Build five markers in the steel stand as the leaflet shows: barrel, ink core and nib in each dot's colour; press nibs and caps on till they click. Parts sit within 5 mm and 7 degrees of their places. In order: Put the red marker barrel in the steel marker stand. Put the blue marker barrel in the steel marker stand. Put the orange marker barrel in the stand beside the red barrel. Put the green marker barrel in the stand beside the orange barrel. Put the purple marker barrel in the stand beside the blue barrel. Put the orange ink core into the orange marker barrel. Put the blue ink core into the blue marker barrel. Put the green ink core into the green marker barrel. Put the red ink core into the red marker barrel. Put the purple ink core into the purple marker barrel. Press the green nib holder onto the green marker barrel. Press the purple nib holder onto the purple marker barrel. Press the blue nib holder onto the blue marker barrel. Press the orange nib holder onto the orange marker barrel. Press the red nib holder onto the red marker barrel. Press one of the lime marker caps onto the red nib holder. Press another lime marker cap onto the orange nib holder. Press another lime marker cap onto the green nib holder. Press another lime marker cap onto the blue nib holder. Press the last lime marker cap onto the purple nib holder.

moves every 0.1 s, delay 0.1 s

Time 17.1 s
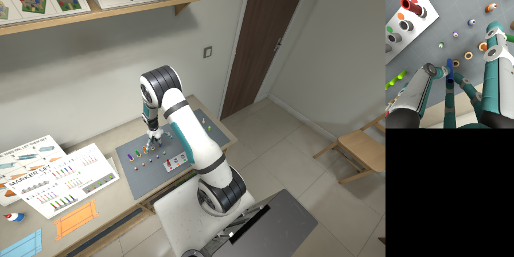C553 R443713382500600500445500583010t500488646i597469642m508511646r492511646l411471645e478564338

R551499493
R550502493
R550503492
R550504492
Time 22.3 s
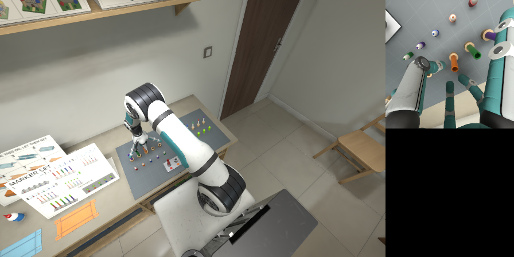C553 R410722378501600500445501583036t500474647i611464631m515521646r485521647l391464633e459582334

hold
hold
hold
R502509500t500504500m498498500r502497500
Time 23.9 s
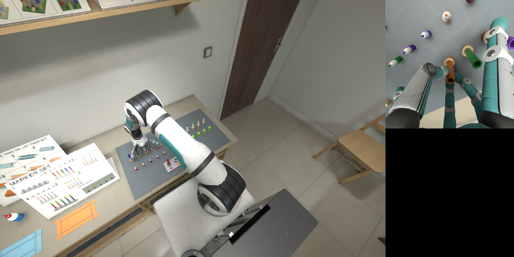C553 R409730378500600500445500583011t500487646i600467640m509511646r493510646l397467638e457588336

R501487500t500518488m490487490r510486490l505502503
R504476499i501500499r510485489
R515470496t500518488
R528471491m490486490l504501502
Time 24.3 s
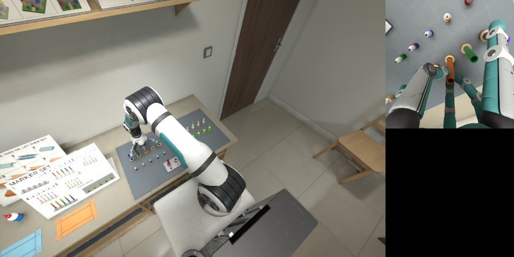C553 R412722377500600500445500583010t500488645i599468640m508511646r493510646l403469641e460580334

R539478488t500518488i497501502r511485489l505502503
R545486487i496501503l506502503
R547493486
R547496485i499500500l503501501
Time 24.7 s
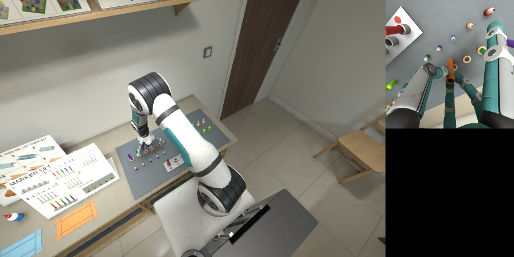C553 R427716373500600500445500583010t500488646i597469642m508511646r493510646l408470644e466570333

R548498485i503499498l502501501
R548498485
R548500485
R547502486
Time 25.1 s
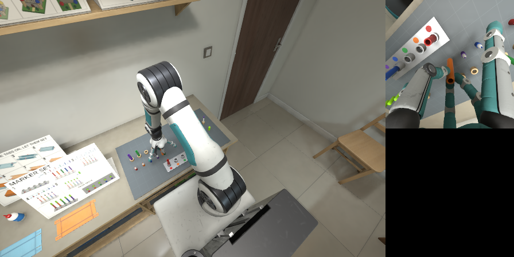C553 R449716365500600500445500583010t500488646i598468641m508511646r493510646l410471645e477560333

R542503487
R536503489
R526504492
R518504495
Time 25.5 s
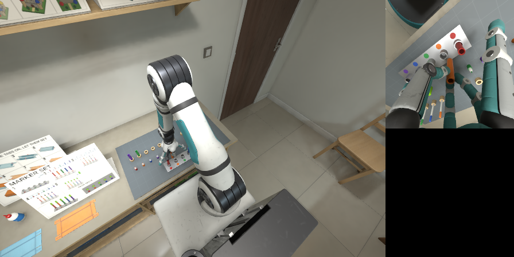C553 R464717361500600500445500584010t500488646i599468640m508511646r493510646l410471645e482558334

R509502497
hold
hold
R502504500
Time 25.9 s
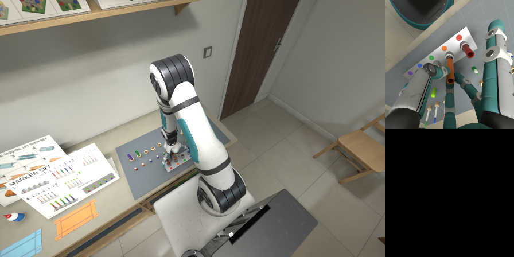C553 R466718360500600500445500583010t500488646i599468640m508511646r493510646l410471645e483558335

R503509500m489486489
R503510500
R502510500
R501512499
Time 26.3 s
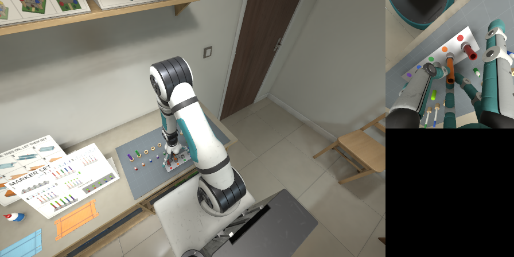C553 R467722360500600500445500583010t500488646i599468640m508511646r493510646l410471645e482561337

R501513498
R501513498
R502511499
R502506499
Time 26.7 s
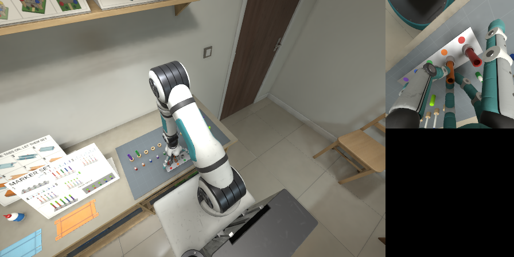C553 R467728360500600500445500583010t500488646i599468640m508511646r493510646l410471645e480566341

hold
hold
hold
R501500500t500514492m491490493r508488492
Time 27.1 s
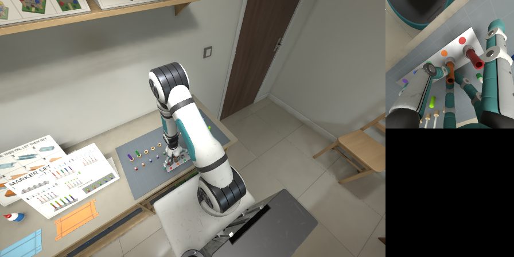C553 R467729360500600500445500583010t500488646i599468640m508511646r493510646l410471645e480567341

Rt500505498m497496498r503496498
Rt500499500m501500500r500501500
R501500499m501500500
Rt500500499m500501499r500501499
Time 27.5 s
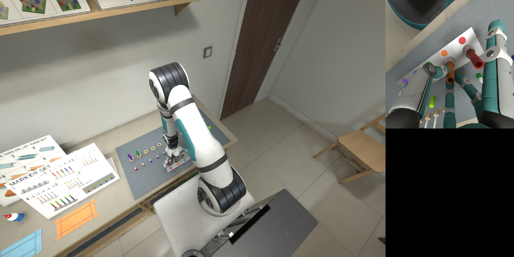C553 R467729360500600500445500583013t500486647i599468640m509512646r492511647l410471645e479567341

R501498500t500500499m500501499r499501499
R499488500t500497500m501503500r498502500
R493479501t500493500i504499497m504506500r495507500l492497496
R476480503t500489500i506498496m506508500r494509500l485495491
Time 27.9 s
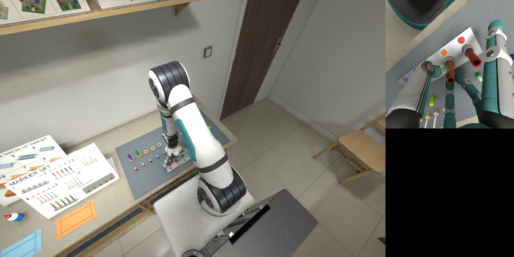C553 R465724360500600500445500583020t500483646i600468640m511515646r490514646l409471644e480563338

R459486506i511497491m505506500r495507500l483494489
R449492508t500495501i509497493m503503501l488496491
R447494508i507498494m501501501l491497493
R448495508i504498496l494498495
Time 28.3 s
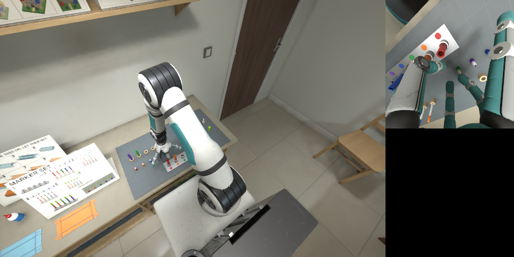C553 R445720363501600500445500584036t500474647i610465632m515521646r485521646l391465633e472564333

R448496507i503499497
R448497507
R448498508l499500499
R448499508i503499497
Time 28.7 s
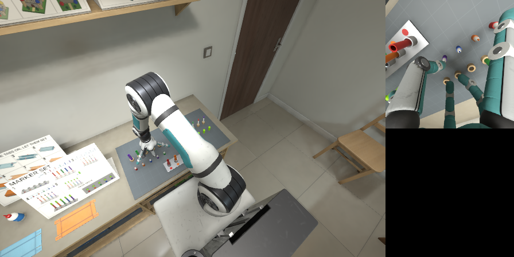C553 R422719367501600500445501583036t500474647i610464632m515521646r485521646l388464630e463571330

R449500508
R455502507l499499498
R463504505l498499498
R474506504l497499497
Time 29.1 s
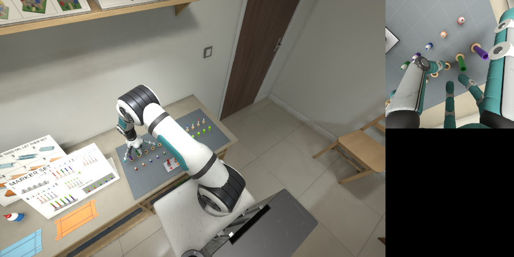C553 R402720370501600500445501584036t500474647i611464631m515521646r485521646l389464631e456581329

R484506502l497499497
R494503501
R499500500
hold
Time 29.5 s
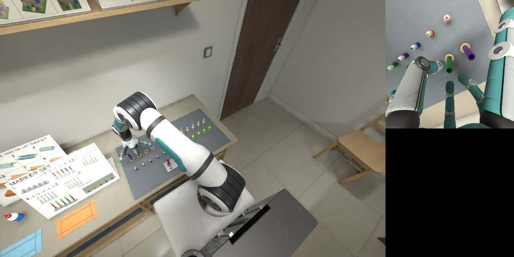C553 R397722370500600500445500583036t500474647i611464631m515521646r485521646l388464630e454585329

hold
R502508500t500504500i502499498m498497500r501497500l499500499
R502517501t500508500m496495500r503495500
R502519500t500510500m494492500r505492500
R501513500t500511500m493491500r507491500l498499498
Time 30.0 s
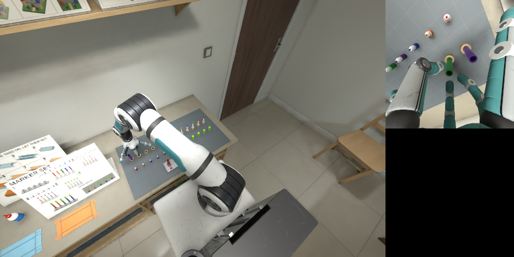C553 R398727371501600500445501583027t500479647i612464630m513518647r487518647l389464631e452589331

R502507499t500506500m497496500r505494500
Rt500505500m497495500r503496500
Rt500503498m498497498r501498498
R501499500t500508495i498501501m495494496r504495496l501500501
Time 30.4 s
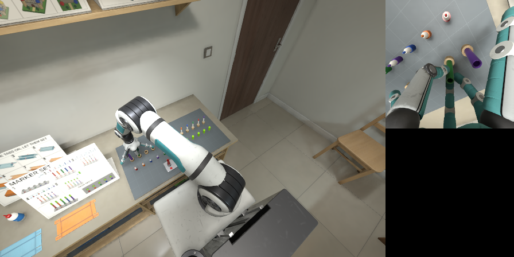C553 R398730370500600500445500583013t500487648i612463630m509512648r491512647l388464630e452590331

Rt500512492i495502504m493491493r506492494l505502504
Rt500513493i493502506l508502507
Rt500512493i494502505m493491494r507491494l506502505
Rt500512493i496501503l506502505
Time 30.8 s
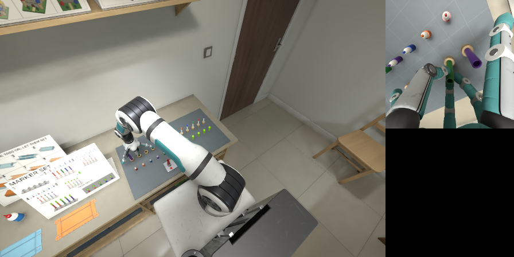C553 R398730370500600500445500583011t500488646i604466637m508511647r491512646l393465635e452591331

R501497500t500514492m493489493r508489493l506502504
R501486500t500515491i498501501m492488492r508488492
R505474500l502501501
R520469499i498501502l505502503
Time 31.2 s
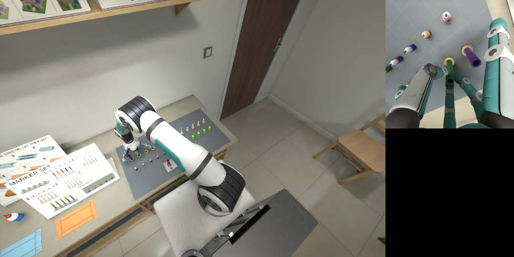C553 R398727370500600500445500583010t500488646i600468640m508511647r492511646l400467640e453586330

R537473499i495501503l506502504
R549480498l506502503
R554488498i498501501r508489492
R555493498i498501501l502501501
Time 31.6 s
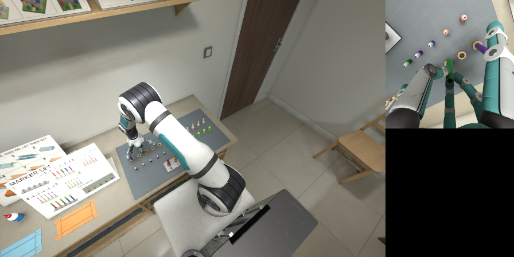C553 R414717370500600500445500583010t500488646i596469642m508511646r492511646l407470643e463571330

R556495498i498501501l504501502
R556497498
R556498498i497501501m491488491
R556499498
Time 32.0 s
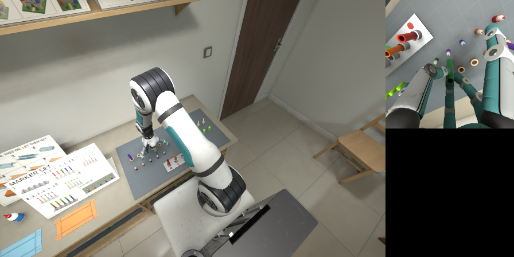C553 R437715369500600500445500583010t500488646i594470643m508511646r492511646l410471645e473563333

R556500498i497501501
R556501498
R555502498
R549503498
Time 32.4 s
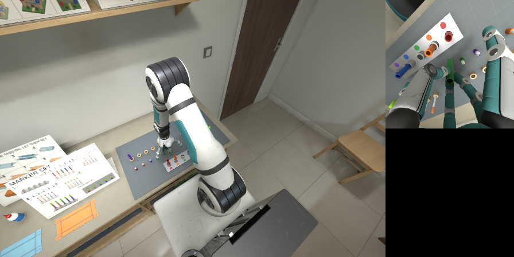C553 R461716369500600500445500583010t500488646i590471644m508511646r492511646l411471645e484559336

R541503498
R530503499
R520503499
R510502499
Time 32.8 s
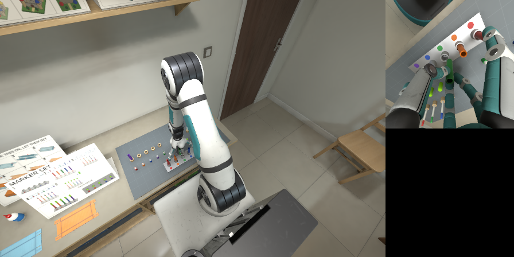C553 R476717368500600500445500583010t500488646i590471644m508511646r492511646l411471645e491558340

R504501499
hold
hold
R501503498
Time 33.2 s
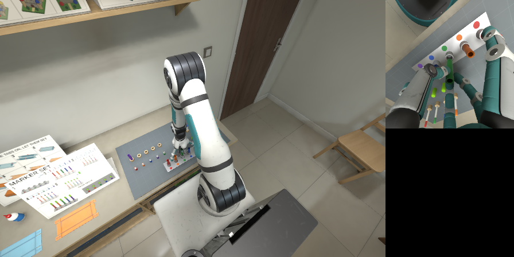C553 R478718368500600500445500583010t500488646i590471644m508511646r492511646l411471645e491558340

R502508497
R501510498
R501510499
R501512500
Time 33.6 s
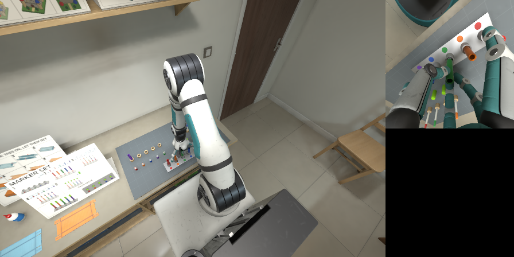C553 R478721367500600500445500583010t500488646i590471644m508511646r492511646l411471645e490561342

R501514500
R501513500
R501511499
R501506499
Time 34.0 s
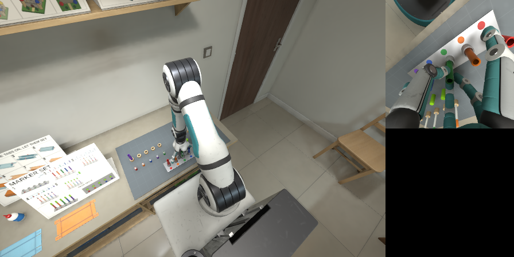C553 R478727367500600500445500583010t500488646i590471644m508511646r492511646l411471645e488566346

hold
Rt500516490i499500501
hold
Rt500512493m494491494r507491495
R501500500t500504498i500500499m498497498r502497498
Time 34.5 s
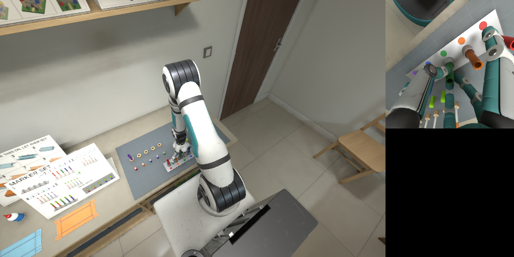C553 R478729367500600500445500583010t500488646i590471645m508511646r492511646l411471645e488567346

Rt500499500m500501500r500500499
Ri501500499r500500499
Rt500499500m500501500r500501500
Rm501501500r499501500
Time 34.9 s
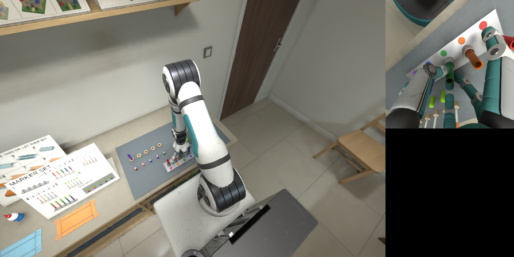C553 R478729367500600500445500583014t500486647i590471644m508512647r491512646l411471645e488567346

R501498500t500497499m502502499r498503500
R500488500500499500500t500492499i507498496m504505499r496506500l492498496
R495477499500498500500t500489499i514495492m506508500r494508500l487496492
R478478497500497500500t500491501i514495491l484495489
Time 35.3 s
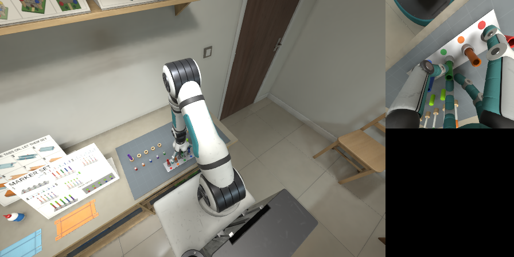C553 R477724367500600500444500583027t500478646i597469641m512517646r487518646l404469642e489563343

R459485497500496500500i511496493l487496491
R449491497500496500500i509497493r499501501l489496492
R447495497500496500500i507498494
R448497497500495500500i505499496l496499496
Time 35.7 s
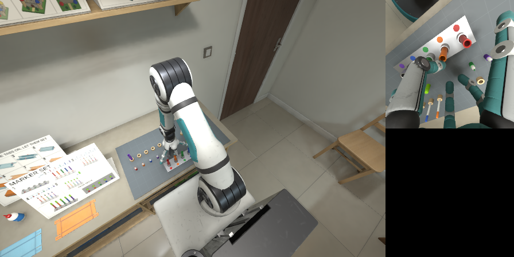C553 R457720367501600500439500579036t500474647i610464632m515521646r484521647l389464631e479562336

R448498497499495501500
R448498497499496501500
R448499497500496501500
R448499497500496501500
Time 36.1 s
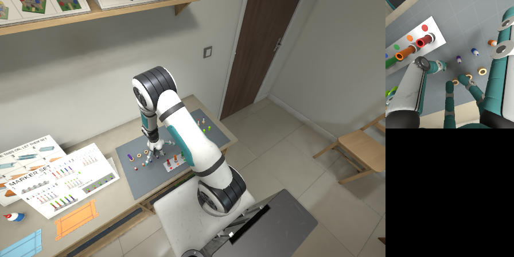C553 R434719365501600500434501575036t500473647i613464629m515521646r485521647l388464629e468567331

R449500497500496501500
R448501497500496501500
R448501497500495501500
R448501497500495501500
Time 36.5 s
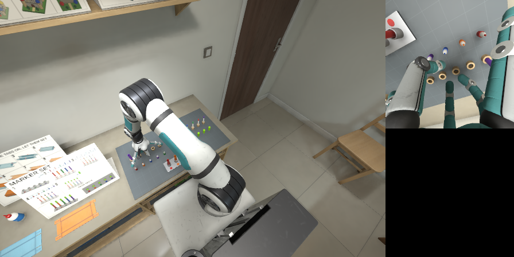C553 R411720364501600500429501571036t500473647i613464629m515521646r485521647l387464629e458575328

R450502497500496501500
R455503498500497500500
R462502498500497501500
R473502498500497501500
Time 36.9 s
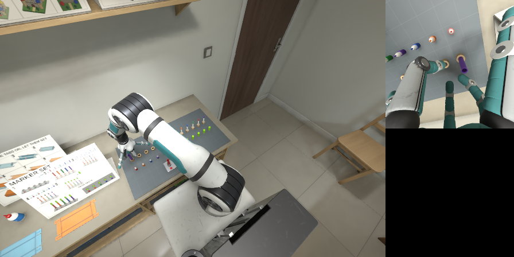C553 R393721363501600500426501567036t500473647i613464629m515521646r485521647l387464629e452583326

R483502499
R492502499
hold
R502499500
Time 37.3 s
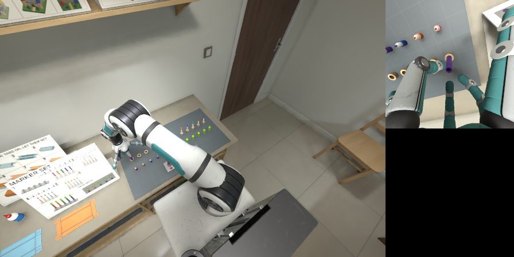C553 R386722363501600500425501566036t500473647i613464629m515521646r485521647l387464629e449589325

hold
hold
hold
R501508499t500505500m498498501r502497500
R502517499t500508500m496495501r505494500
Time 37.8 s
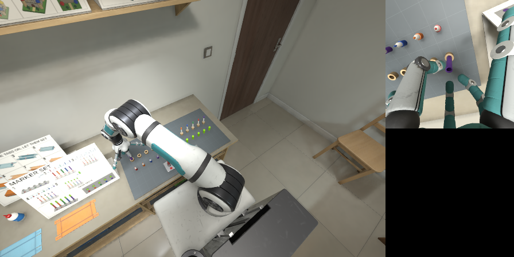C553 R386723363500600500425500566036t500474647i613464629m515521646r485521647l387464629e448590325

R502518500t500510500m494492500r506492500
R501514500t500509499m494491499r507491499
R501507500t500506499m496494499r504495499
Rt500505500m497495500r503495500
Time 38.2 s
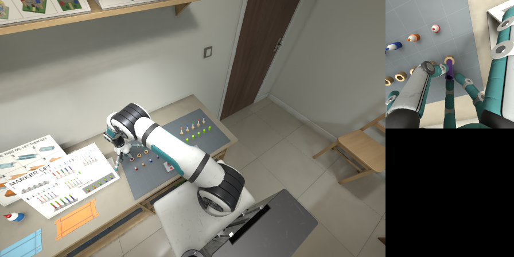C553 R386730363501600500425501566015t500485647i613464629m509513647r491512647l387464629e447595326

Rt500504498m498497498r502497498l501500501
Rt500509494i497501503m495494495r505494495l503501503
Rt500512492i493502506m494491493r506492493l506502505
Ri492502506m494492494l506502505
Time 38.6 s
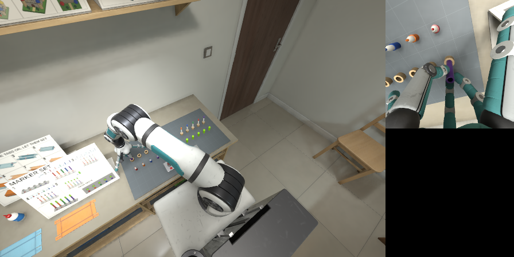C553 R386730363500600500425501566011t500487646i611464631m508511646r492511646l389464631e447595326

Ri493502505l506502505
Ri494502505r505492495l506502505
R501497499t500513492i494502504m492490493r506490494l506502504
R501487499t500518488i494502504m490487489r509486490l506502504
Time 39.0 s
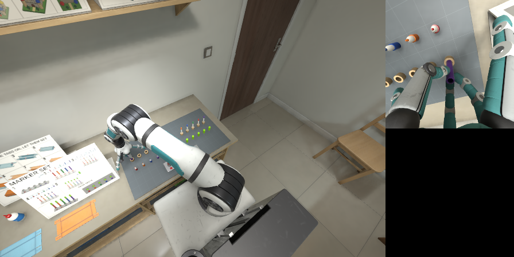C553 R386730363500600500425501566011t500487646i603467638m508511646r492511646l397467637e447594326

R504475500500501500500m489486489l507502504
R516468504500503500500t500518488i495502503r510486490l507502504
R529468508500503500500i495502503l507502504
R541474511500503500500i495502503l505502503
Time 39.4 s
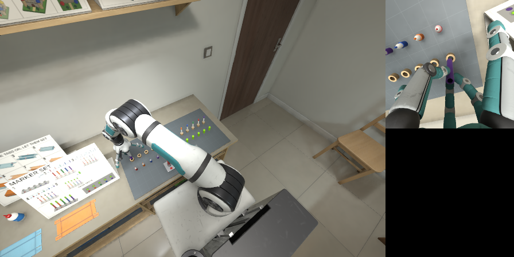C553 R390720364500600500426500568010t500488645i596469642m508511645r493511646l405469642e452583326

R547482512500503500500l505501503
R550489512500503500500
R550492512500503500500
R551494513500504499500
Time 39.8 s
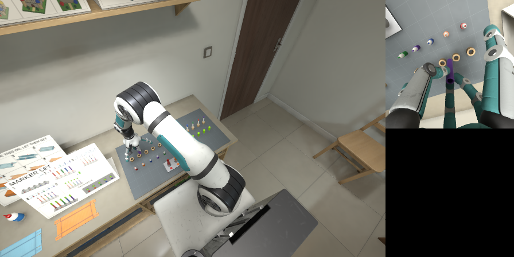C553 R407714369500600500429500570010t500488645i592470644m508511645r493511646l410470645e460573328

R551495513500504499500
R551496512500503500500
R552497511500503500500
R552498511500503499500
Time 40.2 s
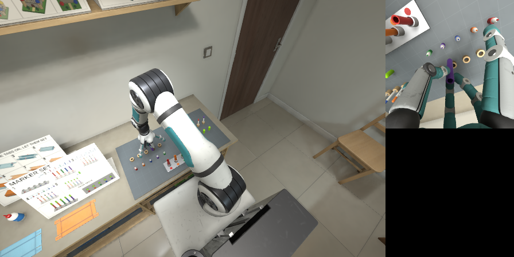C553 R431712375499600500433500574010t500488645i592470644m508511645r493511646l411471645e473564333

R552499511500503499500
R551500511500503500500
R551501510500503500500
R552502510500503499500
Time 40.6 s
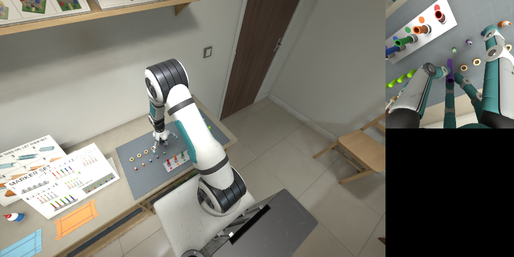C553 R453712379499600500437500577010t500488645i592470644m508511645r493511646l411471645e483561338

R552502509500504499500
R552502508500504500500
R552503507500503500500
R552505506501503499500
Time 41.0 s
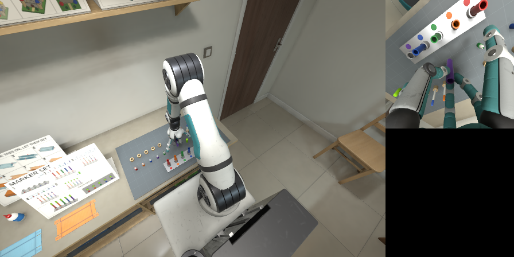C553 R475713383499600499441500580010t500488645i592470644m508511645r493511646l411471645e495559342

R551506504501503499500
R545506501500503499500
R538507498500503499500
R527507495
